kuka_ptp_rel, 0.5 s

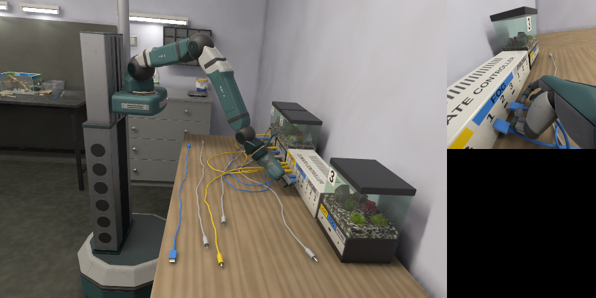R joints 35 65 83 -19 68, 673 -391 28, 72 17 -67, 10 -98 -15, 4, tips 18 33 106, 21 59 108, 6 46 62. Torso joints 659. Base. Camera 384 -1316 491, 4 93 -35, 100 -2 8

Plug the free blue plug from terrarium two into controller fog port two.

PTP_REL {A1 -0.32, A2 0.97, A3 -2.30, A4 1.49, A5 -0.17}
GRIP(0.0)
SET_thumb({thumb_x 0.3, thumb_y 3.9, thumb_z -3.0})
SET_index({index_x 1.1, index_y -3.2, index_z -3.2})
